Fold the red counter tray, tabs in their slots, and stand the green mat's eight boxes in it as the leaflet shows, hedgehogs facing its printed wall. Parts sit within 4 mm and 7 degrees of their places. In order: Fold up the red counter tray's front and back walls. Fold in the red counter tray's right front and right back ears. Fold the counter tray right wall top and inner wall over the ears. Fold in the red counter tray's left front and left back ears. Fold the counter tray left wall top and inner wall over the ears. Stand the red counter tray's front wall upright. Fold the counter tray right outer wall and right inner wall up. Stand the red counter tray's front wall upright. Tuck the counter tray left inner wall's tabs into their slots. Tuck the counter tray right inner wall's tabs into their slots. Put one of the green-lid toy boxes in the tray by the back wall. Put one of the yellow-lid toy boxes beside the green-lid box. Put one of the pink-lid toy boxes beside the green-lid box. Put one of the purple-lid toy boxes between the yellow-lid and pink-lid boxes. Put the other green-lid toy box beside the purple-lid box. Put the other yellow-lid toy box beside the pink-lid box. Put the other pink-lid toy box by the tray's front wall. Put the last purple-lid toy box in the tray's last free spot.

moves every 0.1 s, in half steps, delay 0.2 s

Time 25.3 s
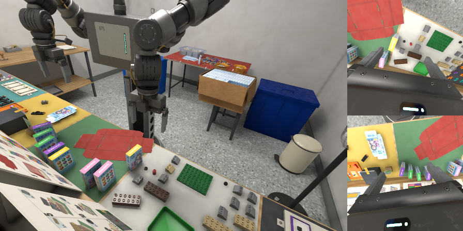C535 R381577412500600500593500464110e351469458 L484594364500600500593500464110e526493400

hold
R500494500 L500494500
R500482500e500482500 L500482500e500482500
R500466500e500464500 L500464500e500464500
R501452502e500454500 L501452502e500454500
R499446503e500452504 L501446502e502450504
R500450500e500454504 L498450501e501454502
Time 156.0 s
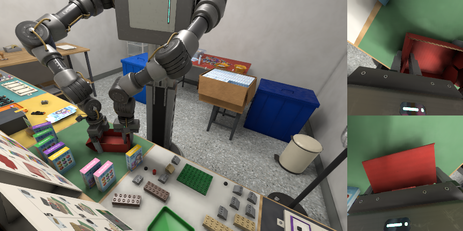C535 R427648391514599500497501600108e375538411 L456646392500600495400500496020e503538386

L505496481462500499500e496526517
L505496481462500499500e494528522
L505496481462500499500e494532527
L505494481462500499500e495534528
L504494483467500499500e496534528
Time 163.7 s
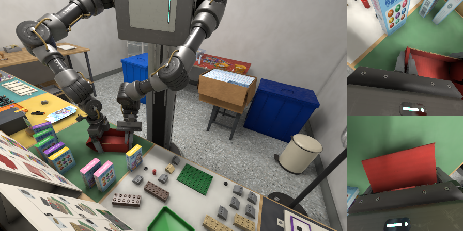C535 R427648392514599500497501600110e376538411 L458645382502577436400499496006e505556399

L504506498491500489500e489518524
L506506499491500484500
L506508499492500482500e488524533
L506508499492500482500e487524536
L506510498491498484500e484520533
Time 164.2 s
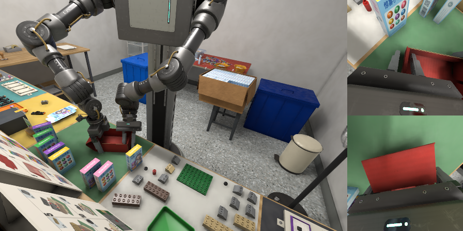C535 R427648392514599500497501600110e376538411 L458645382507576436400506497028e503558401

L506510498491498489500e488516527
L504512498e495514519
L504512498490498498500
hold
hold
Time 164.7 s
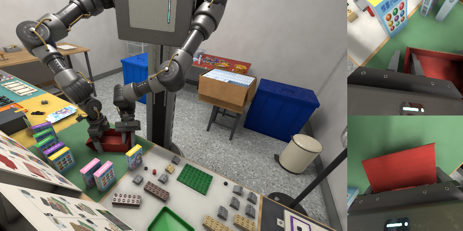C535 R427648392514599500497501600110e376538411 L459645382514575436401517498028e503561405

L504512498490498498497
hold
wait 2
L506512498490496498497
hold
L506512498490496496497
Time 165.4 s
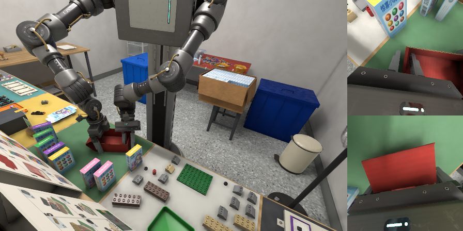C535 R427648391514599500497501600110e376538411 L459645382514575436401516498026e503561405

hold
L507512497490496496497
hold
L510512498490496496497
hold
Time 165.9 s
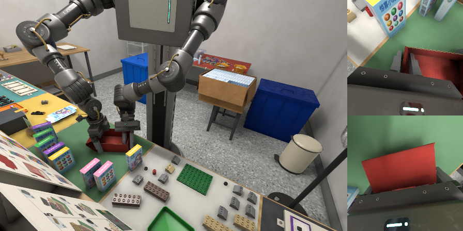C535 R427648391514599500496501600110e375538411 L458645382513575436401516499020e503561405

L510512498490496496497
hold
L510512498490496496497
hold
L509512496490496496497
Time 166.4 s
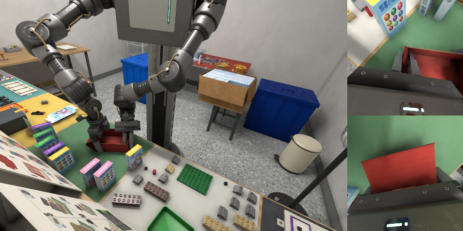C535 R427648391514599499496501600110e375538411 L458645382513575435401516499016e503561405

hold
L507512497490496496497
R500502500
L507510497490498498497
hold
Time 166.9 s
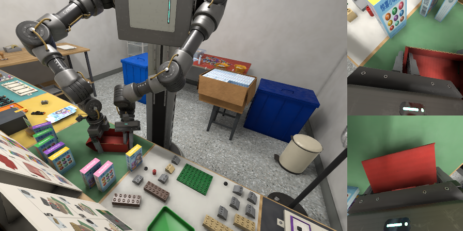C535 R427648391514599500496501600110e375538411 L459645382514575435401516497012e503561405

hold
hold
L507512497491498495520
hold
hold
L506512498490500496500
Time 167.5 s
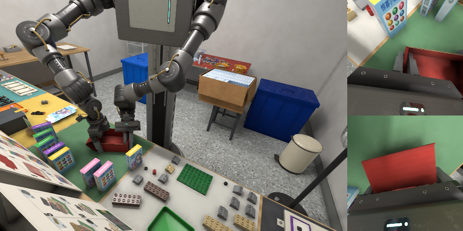C535 R427648391514599500496501600110e375538411 L459645382513575435401515497016e503561405

hold
hold
L506510498492498497500
L506506498495498498500
L504504498496498500500e508512508
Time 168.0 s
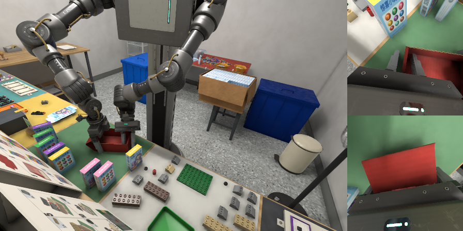C535 R427648392513599500497501600110e376538411 L459645382514575435401516497032e502561405

L502500499496498500500e512512508
L502498499e509510507
L502494499497500499500e509508505
L503492501e510508502
L500490500e512508502
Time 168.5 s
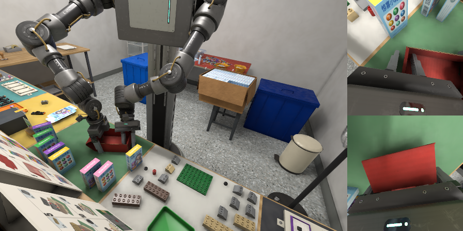C535 R427648392513599500497500600110e376538411 L459645382515575436402517496032e504563406

L500492500500500500500
hold
L500500500
hold
L499500498499500503500
L497504499498498512500
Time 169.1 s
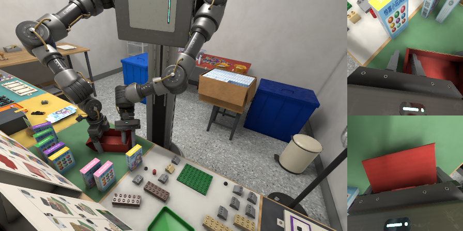C535 R427648391514599500497500600110e376538411 L459643382516576437402517496032e507565407

L496506500500498522500
L496506500501500523500
L496506502502502521500
L498504501501500513500
hold
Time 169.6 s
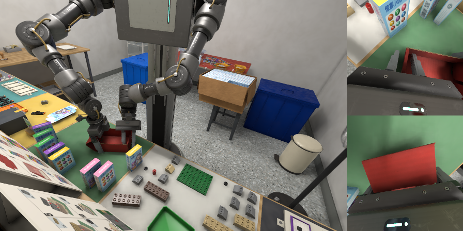C535 R427648391514599500497500600110e376538411 L458644382507577436400505496032e511563402

hold
hold
L500500500500500500497
hold
hold
